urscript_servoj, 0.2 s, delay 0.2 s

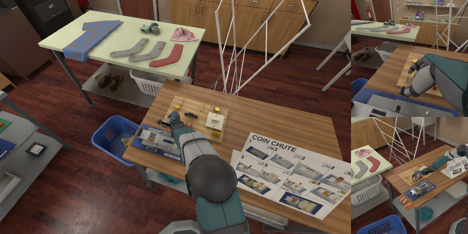R joints -97 62 79 -11 51, -61 736 90, -51 31 -80, 52 85 0, 30, tips 15 16 125, 15 78 125, 7 43 74. Torso joints 684. Base. Head 85 55. Camera -53 245 826, 5 57 -82, 100 -9 0
servoj([-1.6867, 1.0741, 1.3741, -0.1838, 0.8870])
rq_move(176)
set_thumb([0.015, 0.016, 0.125])
set_index([0.015, 0.078, 0.125])
set_middle([0.007, 0.043, 0.074])
set_torso([0.684])
set_base([0.000, 0.000, 0.0000])
set_head([1.4820, 0.9583])

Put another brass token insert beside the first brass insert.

servoj([-1.6866, 1.0749, 1.3732, -0.1836, 0.8863])
rq_move(175)
set_thumb([0.015, 0.015, 0.125])
set_middle([0.007, 0.043, 0.073])
set_base([0.066, 0.002, 0.0619])
set_head([1.4808, 0.9585])
